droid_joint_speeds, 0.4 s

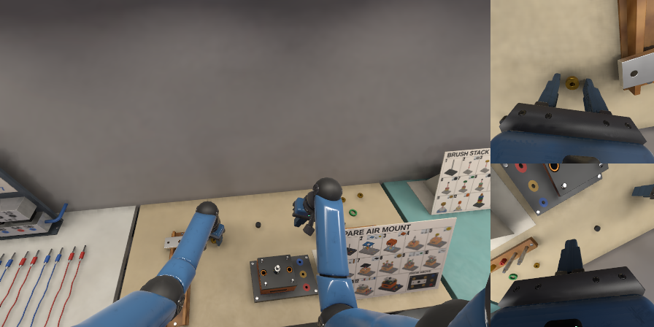R joints 10 6 107 12 -108 10, 478 -238 1018, 10 19 -98, 26 94 21, 0. L joints -17 23 52 0 -74 -13, 528 78 838, 0 0 -100, 50 86 0, 45. Torso joints 841. Base. Camera 109 -9 1765, 67 -7 -74, -11 -99 0

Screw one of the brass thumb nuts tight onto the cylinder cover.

[0.00, 0.00, 0.00, 0.00, 0.00, 0.00, 1.00, 0.00, 0.02, -0.06, 0.00, 0.04, 0.00, 0.82, 0.000, 0.000, 0.000, 0.000]
